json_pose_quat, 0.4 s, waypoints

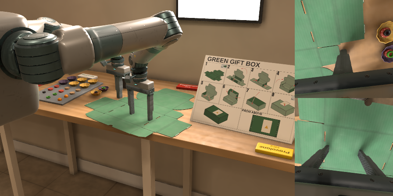R 648 -39 15, 0 0 -100, 1 100 0, 99. L 757 208 15, -1 0 -100, 0 100 0, 0. Base. Camera -347 -951 633, 70 61 -37, 65 -76 -3
{"right": {"position": [0.648, -0.039, 0.015], "rotation": [0.000, -0.003, -1.000, 0.000], "gripper": 0.099}, "left": {"position": [0.757, 0.208, 0.015], "rotation": [0.003, -0.001, -1.000, -0.001], "gripper": 0.000}, "base": [0.000, 0.000, 0.000]}

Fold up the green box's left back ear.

{"right": {"position": [0.647, -0.039, 0.006], "rotation": [0.003, -0.004, -1.000, 0.001], "gripper": 0.100}, "left": {"position": [0.759, 0.198, 0.029], "rotation": [0.001, -0.001, -1.000, 0.002]}}
